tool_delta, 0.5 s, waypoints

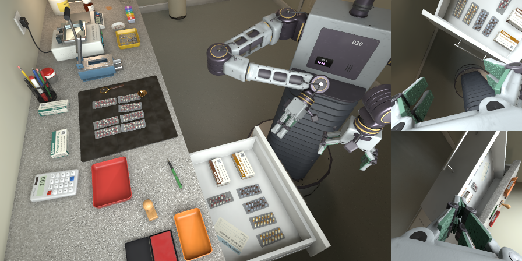R 330 787 615, -56 70 -43, -55 -71 -44, 0. L 452 658 415, 0 100 0, -88 0 47, 112. Camera 940, -1 78 62, 100 1 0

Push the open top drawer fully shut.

R496433560501499501500 L500500500
